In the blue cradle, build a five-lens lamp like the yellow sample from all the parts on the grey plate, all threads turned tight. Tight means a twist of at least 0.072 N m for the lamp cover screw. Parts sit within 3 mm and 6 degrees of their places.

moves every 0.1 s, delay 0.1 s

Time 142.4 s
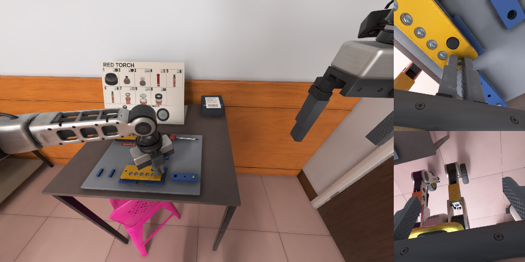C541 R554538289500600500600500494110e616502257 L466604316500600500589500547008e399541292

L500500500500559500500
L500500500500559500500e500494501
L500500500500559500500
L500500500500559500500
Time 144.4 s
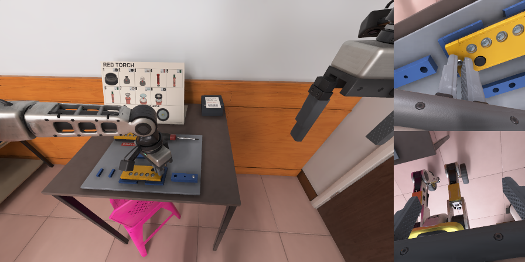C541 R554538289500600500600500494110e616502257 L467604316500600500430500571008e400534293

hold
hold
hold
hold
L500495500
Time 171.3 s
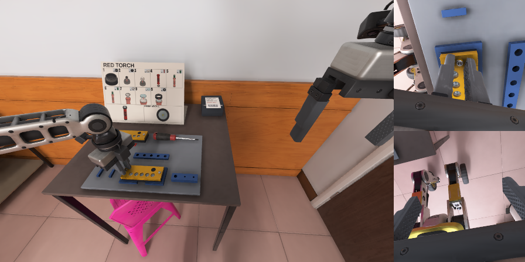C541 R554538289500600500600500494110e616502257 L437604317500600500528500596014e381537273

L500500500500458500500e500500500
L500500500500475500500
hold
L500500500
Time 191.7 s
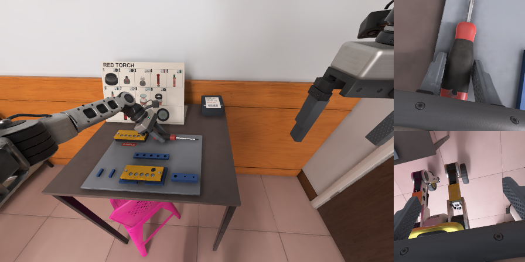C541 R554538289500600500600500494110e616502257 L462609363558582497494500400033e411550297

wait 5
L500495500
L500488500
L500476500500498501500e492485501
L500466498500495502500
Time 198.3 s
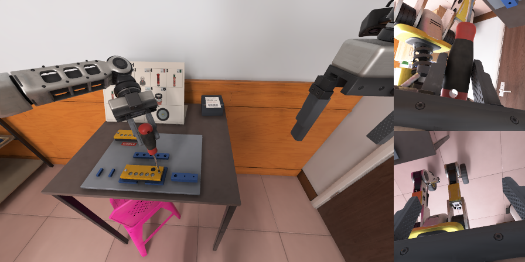C541 R554538289500600500600500494110e616502257 L467565314542562434584500554033e400528294

L501502499500497500500
L501502499500493500500e491497493
L501502500500490500500
L500501500500490500500
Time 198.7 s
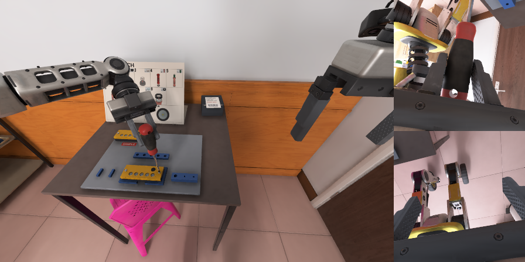C541 R554538289500600500600500494110e616502257 L467566314547562437580500560033e398528292

L500498500500493500500
L500494500
L500488500
L499485500500499500500
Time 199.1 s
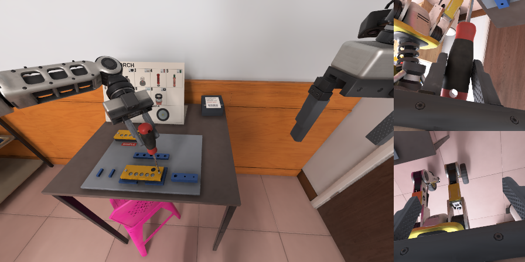C541 R554538289500600500600500494110e616502257 L467564314552562441575500566033e395527289

L494488501500494500500
L488492501500488500500
L480496502500480500500
L474499503500474500500
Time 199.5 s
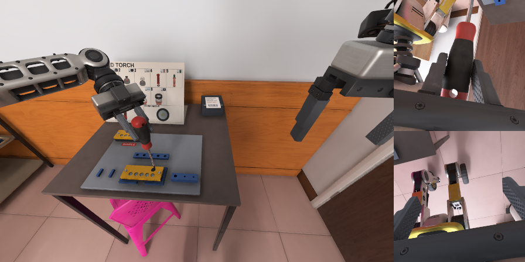C541 R554538289500600500600500494110e616502257 L464559314559562449565500576033e391526286

L470500504500470499500
L469499504499469499500
L468499504499469500500
L469500504500470501500
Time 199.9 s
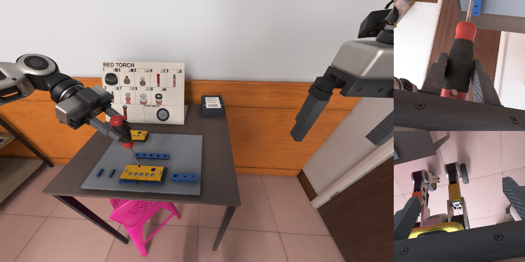C541 R554538289500600500600500494110e616502257 L450559316576561480525500597033e376528266

L473500503500474500500
L479500503500479500500
L487500502500487500500
L494500501500494500500
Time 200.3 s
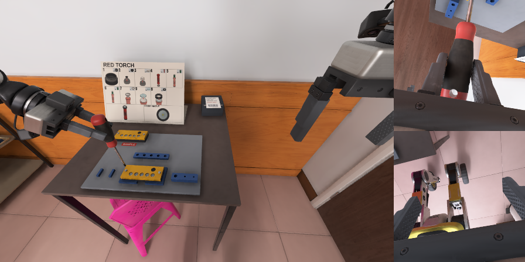C541 R554538289500600500600500494110e616502257 L440559318578562509488500599033e370529247

hold
hold
hold
L500501500
L499504500
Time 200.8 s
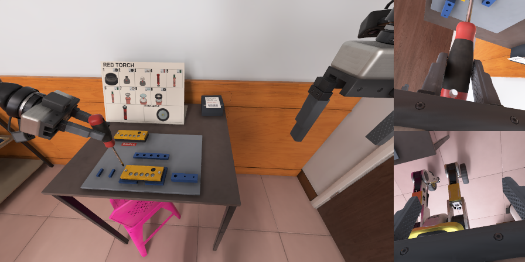C541 R554538289500600500600500494110e616502257 L439559318578562511485500599033e369530244

L499507500
L500509499
L500510499
L500509500
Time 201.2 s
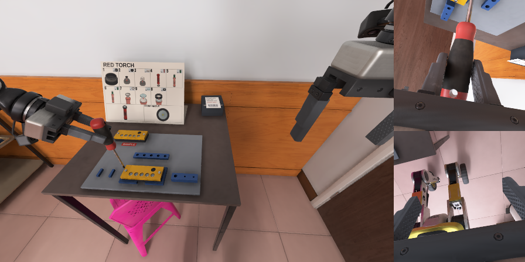C541 R554538289500600500600500494110e616502257 L439563317578562511485500599033e369530244

L500507500
L500506500
hold
L500502500
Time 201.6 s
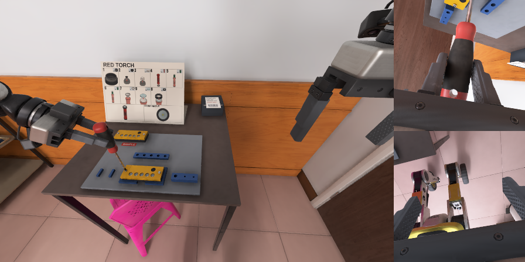C541 R554538289500600500600500494110e616502257 L439565318578562511485500599033e369530244

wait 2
L500502500500504500500
L500502500500508500500
L500502499500514500500
L500502499500518500500
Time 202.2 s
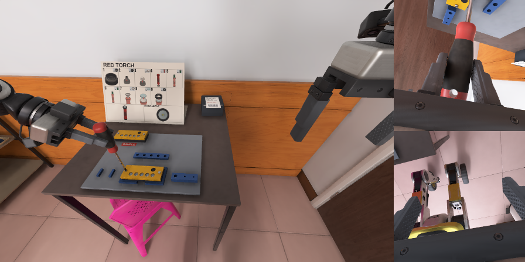C541 R554538289500600500600500494110e616502257 L438565318579561507491500600033e370530246

Re500500500 L500503499500519500500e507496526
L500503499500519500500
L500503498500519501500
L500503498500519501500
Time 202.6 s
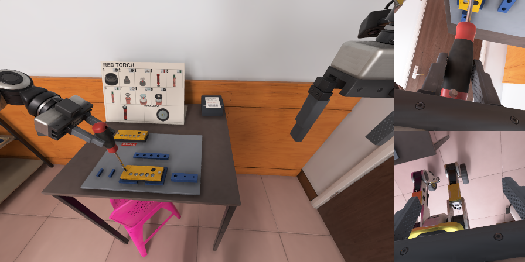C541 R554538289500600500600500494110e616502257 L438566317578561485519500598033e373529257

L500502499500519500500
L500502499500520500500
L499502499500520500500
L499502498501520500500
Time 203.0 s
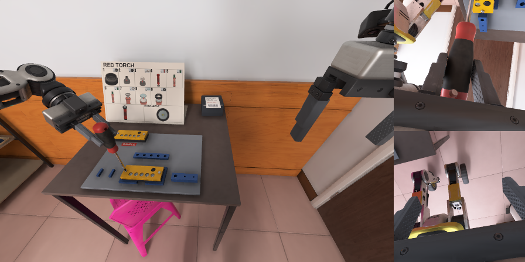C541 R554538289500600500600500494110e616502257 L438566317570561463546501589033e378528268

L499502498501520500500
L499502499500520500500e516495521
L499502499500520500500
L499502499500519500500
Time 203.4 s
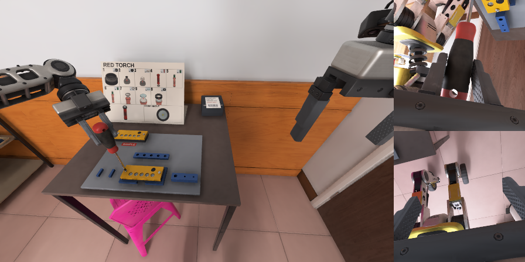C541 R554538289500600500600500494110e616502257 L438566316557561445570500572033e384527278

L499502499500515500500
L500502499500510500500
hold
L500502499500503500500
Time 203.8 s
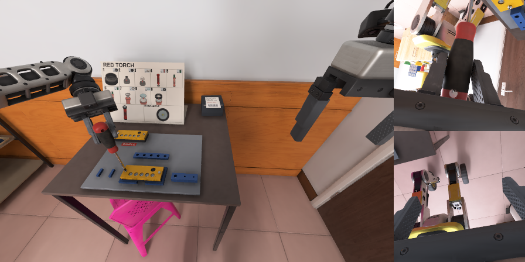C541 R554538289500600500600500494110e616502257 L438566316544561434583500556033e389527284

hold
hold
L500502500500497500500
L500502500500493500500
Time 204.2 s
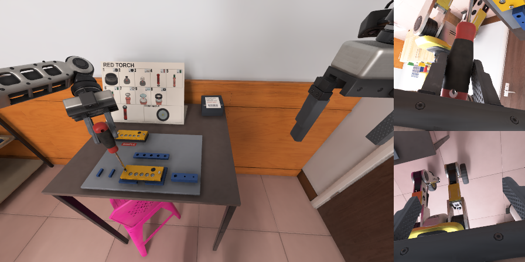C541 R554538289500600500600500494110e616502257 L438566316543561434584500554033e389527285

L500502500500490500500
L501502500500490500500
L500498500500493500500
L500494500
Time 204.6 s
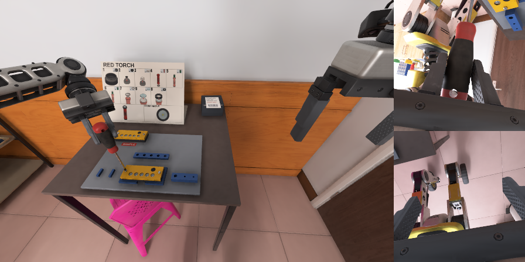C541 R554538289500600500600500494110e616502257 L438566316551561440576500564033e386527281

L500488500
L501485501501502501500
L503488506504509504500
L505493512509517507500
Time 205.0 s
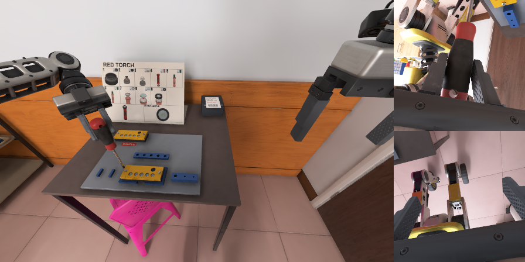C541 R554538289500600500600500494110e616502257 L438561316552562441575500566033e386526280

L509497520516528509500
L511500526523538509500e537476529
L514501531527543507500e535465519
L514501533530544503500e526468510
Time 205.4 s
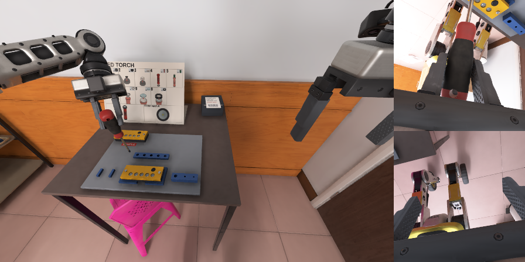C541 R554538289500600500600500494110e616502257 L441560323525577441593499538033e398519291

L514505533530545498500e512483503
L515511534529546493500e499498499
L517521534527546487500e488512496
L518530533525545483500
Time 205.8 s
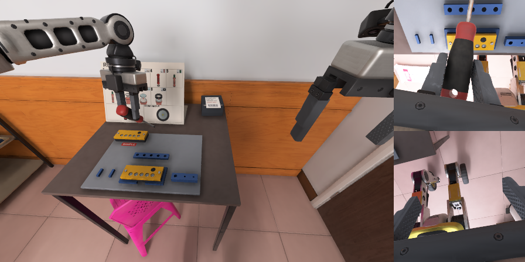C541 R554538289500600500600500494110e616502257 L448562339493598482592499461033e405511294

L518538533521545478500
L518543531517544475500
L516543529513541475500
L514540526509537476500e509551507
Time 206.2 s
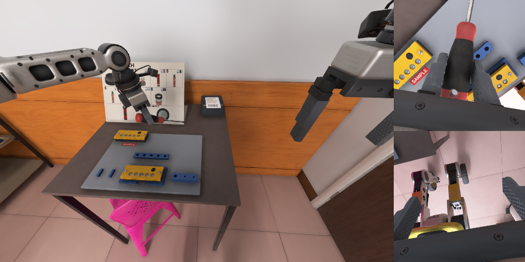C541 R554538289500600500600500494110e616502257 L456578353523597510545498411033e398524292

L512541520505530479500e520553510
L508545514501522484500e528543511
L505541508500513490500
L502535503501505496500
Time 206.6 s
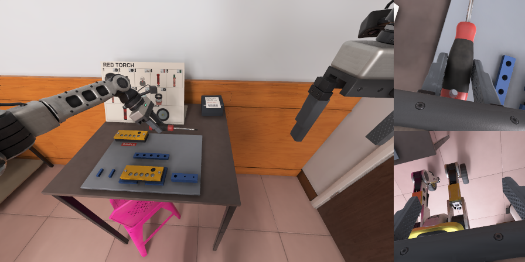C541 R554538289500600500600500494110e616502257 L462596363554584499499499400033e406545296

L500525500
L500516499500500500500
L499508500
hold
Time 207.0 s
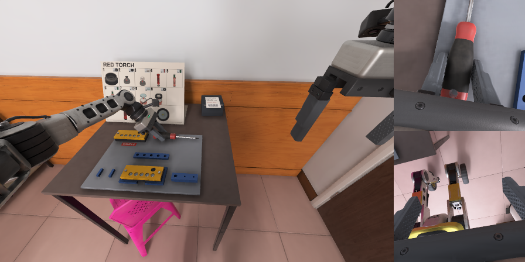C541 R554538289500600500600500494110e616502257 L462608363557582497495500400033e411551297

L500500500
hold
hold
L500500500500500500515
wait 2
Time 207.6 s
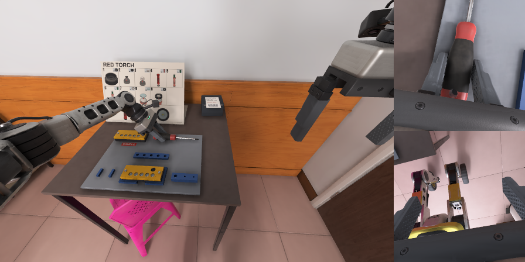C541 R554538289500600500600500494110e616502257 L462609363557582497495500400038e411551297

hold
L500499500
L500494500
L500486500
L500474500
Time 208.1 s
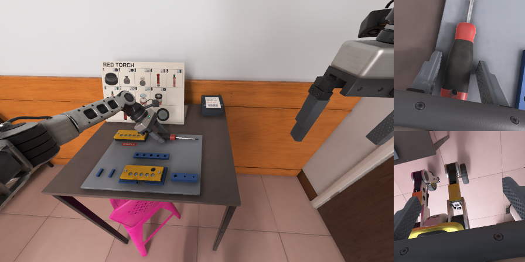C541 R554538289500600500600500494110e616502257 L462607363557582497495500400048e411551297

L499465499
L499459495500500502500e488478499
L498457489500500504500
L496458480500500508500
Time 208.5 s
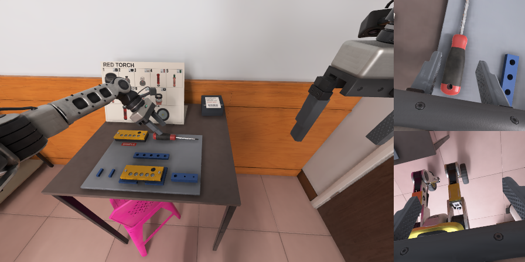C541 R554538289500600500600500494110e616502257 L462593362556583497495500400048e406544296

L494463472500500511500
L493471467501500513500
L493481466501501514500
L493491468500501513500
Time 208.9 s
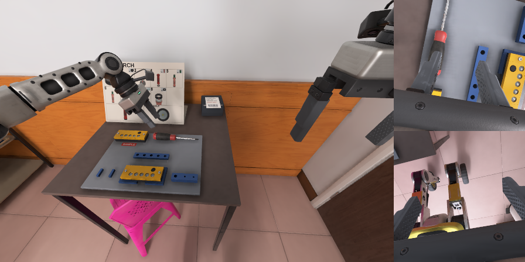C541 R554538289500600500600500494110e616502257 L459577351542591498495501400048e397535292

L494498474499500511500e491490493
L496501483500500507500
L498500490500500504500
hold
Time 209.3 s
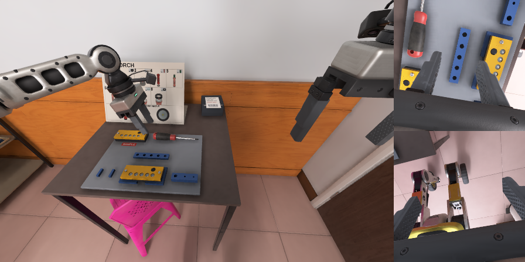C541 R554538289500600500600500494110e616502257 L457575340527596499495501400048e393530288

L500500499
hold
hold
hold
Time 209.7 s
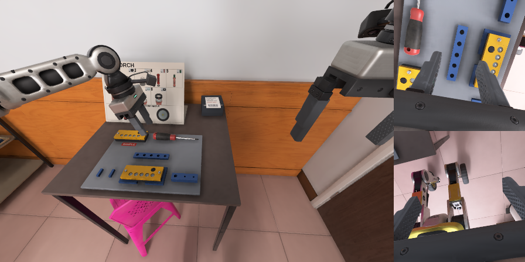C541 R554538289500600500600500494110e616502257 L457575339526597499495500400048e393530288

hold
hold
hold
hold
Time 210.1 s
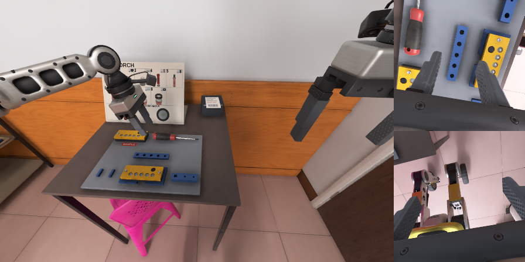C541 R554538289500600500600500494110e616502257 L457575339526597499495500400048e393530288

hold
hold
hold
hold
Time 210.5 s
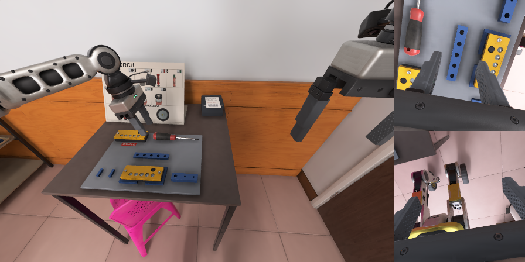C541 R554538289500600500600500494110e616502257 L457575339526597499495500400048e393530288

done
